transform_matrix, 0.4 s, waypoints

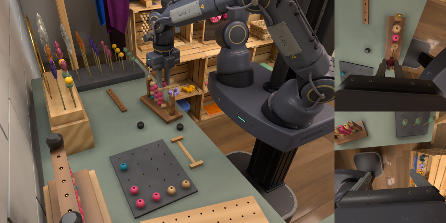R 230 -403 252, 0 0 -100, 0 -100 0, 110. L 395 -138 146, 0 0 -100, -99 -17 0, 21. Base. Camera 737 580 612, -36 -72 -60, -90 44 1
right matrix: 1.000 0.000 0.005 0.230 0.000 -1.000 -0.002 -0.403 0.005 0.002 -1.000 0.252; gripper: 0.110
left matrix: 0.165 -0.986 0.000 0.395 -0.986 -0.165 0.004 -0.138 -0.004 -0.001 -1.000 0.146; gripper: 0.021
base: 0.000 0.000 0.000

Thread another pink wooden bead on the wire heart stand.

right matrix: 1.000 0.000 0.005 0.230 0.000 -1.000 -0.001 -0.403 0.005 0.001 -1.000 0.252
left matrix: 0.165 -0.986 0.000 0.385 -0.986 -0.165 0.000 -0.154 0.000 0.000 -1.000 0.146; gripper: 0.014
